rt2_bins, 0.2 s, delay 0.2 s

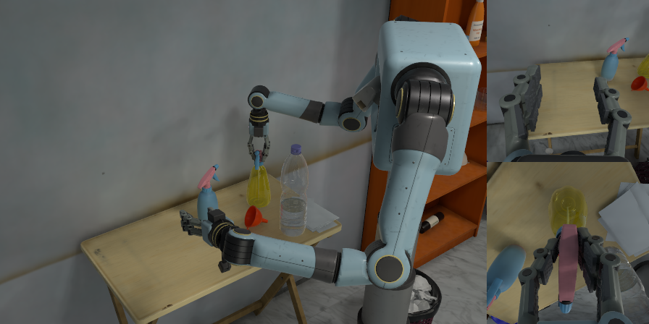R 460 -373 196, 0 1 -100, -99 -12 0, 21. L 530 227 351, 62 -76 -22, -78 -63 -4, 62. Camera 206 1383 1187, 15 -86 -50, -99 -17 -1

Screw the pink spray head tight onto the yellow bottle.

0 128 128 124 128 128 113 255 128 128 128 128 128 128 102
